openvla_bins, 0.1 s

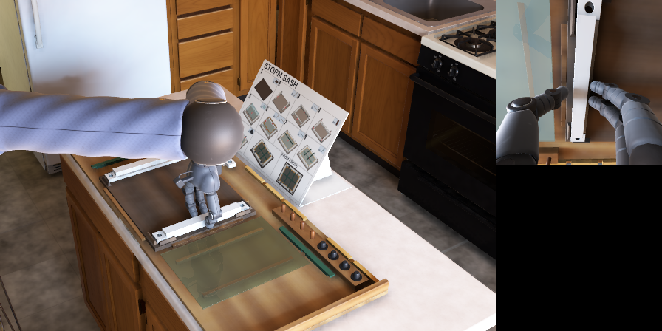R -118 133 1808, -3 81 58, -53 -51 68, 37, tips 0 -30 177, 15 29 178, -15 29 178. Base. Camera 1150, 1 -84 -54

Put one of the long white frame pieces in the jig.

128 120 126 128 126 127 62 128 128 128 128 128 128 128 128 128 128 128 128
